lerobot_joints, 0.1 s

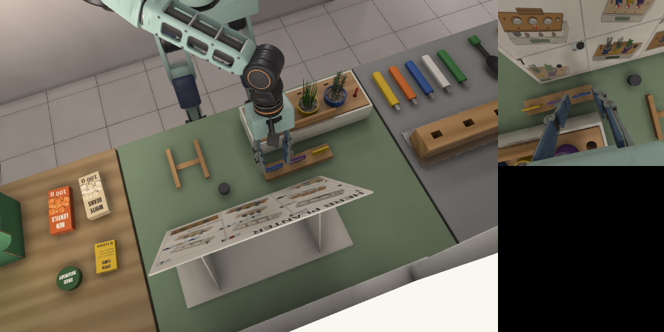R joints 46 62 75 102 104 -64 52, 593 13 70, 23 -1 -97, 0 -100 1, 53. Torso joints 354. Base. Camera 950 -140 891, -40 10 -91, 35 94 -5
{"j1.pos": 46.3, "j2.pos": 62.4, "j3.pos": 75.3, "j4.pos": 101.7, "j5.pos": 103.7, "j6.pos": -63.5, "j7.pos": 52.3, "grip.pos": 38, "t1.pos": 354.4, "forward.pos": 0.0, "left.pos": 0.0, "turn_left.pos": 0.0}

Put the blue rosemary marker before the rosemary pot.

{"j1.pos": 45.4, "j2.pos": 63.1, "j3.pos": 73.4, "j4.pos": 102.1, "j5.pos": 101.7, "j6.pos": -62.1, "j7.pos": 53.6, "grip.pos": 38, "t1.pos": 354.4, "forward.pos": 0.1, "left.pos": 0.1, "turn_left.pos": 0.0}
